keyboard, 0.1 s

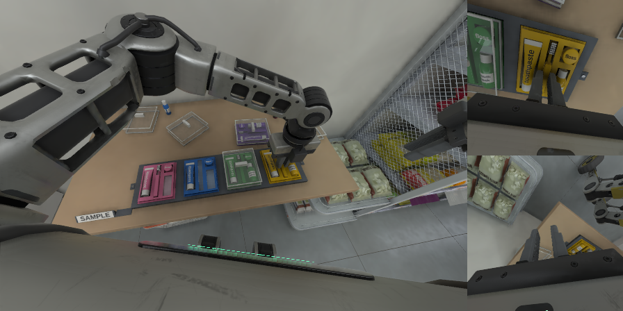R 413 292 207, -15 98 9, -53 0 -85, 21. L 148 408 242, 0 100 0, 99 0 16, 10. Base. Head 7 56. Camera 428, 0 83 55, 100 0 0

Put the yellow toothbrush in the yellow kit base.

L> r3 x3
